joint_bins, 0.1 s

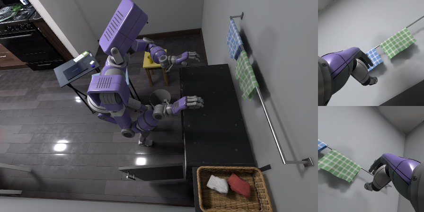R joints 27 12 4 136 -4 -22 17, 531 -224 1063, 96 0 -27, 27 0 96, 38, tips 15 20 125, 21 73 125, 4 73 125, -13 74 122. L joints 56 54 -51 132 -43 -55 86, 551 144 1000, 88 -10 -45, -45 6 -89, 38, tips 15 -20 124, 21 -73 125, 4 -73 125, -12 -74 122. Torso joints 384. Base. Camera 439 -645 1750, -15 52 -84, 99 4 -15

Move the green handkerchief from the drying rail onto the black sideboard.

141 128 125 124 128 121 127 102 128 128 128 128 128 128 128 128 128 128 128 128 138 117 128 126 134 123 117 100 128 128 128 128 128 128 128 128 128 128 128 128 127 128 128 128
